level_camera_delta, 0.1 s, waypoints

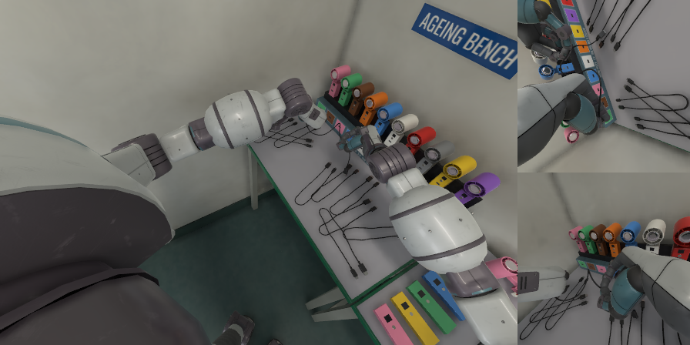R 295 590 541, -49 71 51, 72 0 69, 0, tips 25 47 133, 30 62 135, 9 56 79. L 183 590 682, -4 56 83, -89 -39 23, 0, tips 6 -54 149, 27 -56 152, 9 -56 78. Base. Camera 743, 0 82 57, 100 0 0

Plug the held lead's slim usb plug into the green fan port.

R483477480499502500501t500510495i500491494m500500500 L489507485479474482501t517490498i501508496m500500500 B500500499
